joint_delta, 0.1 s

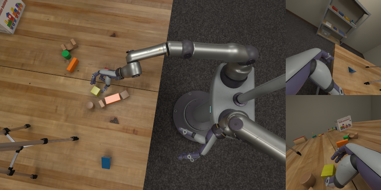R joints -13 75 31 143 -17 -96, 834 68 59, 47 67 -58, 83 -56 2, 59, tips 17 14 137, 26 91 138, 6 89 138, -11 31 86. L joints -25 -14 131 102 -67 9, 362 319 233, 90 0 -43, 18 -91 37, 106, tips 17 12 136, 28 -115 137, 5 -116 138, -18 -116 134. Camera 528 331 1056, 4 -24 -97, -99 -14 -1

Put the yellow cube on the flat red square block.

R507556427592497400497t500501500i500499499m500498500r500500502
